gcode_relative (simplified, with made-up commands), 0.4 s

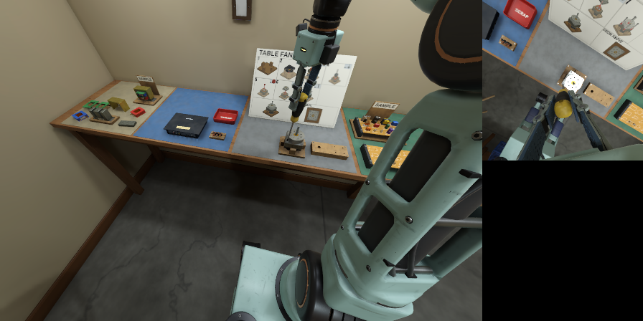R 498 78 233, 1 2 -100, 72 -69 -1, 31. Base. Camera -6 152 522, 61 14 -78, 22 -98 0

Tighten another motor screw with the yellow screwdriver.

G91 G1 X-0.1 Y0.2 Z2.4 A-0.5 B0.4 C41.0 S0.0
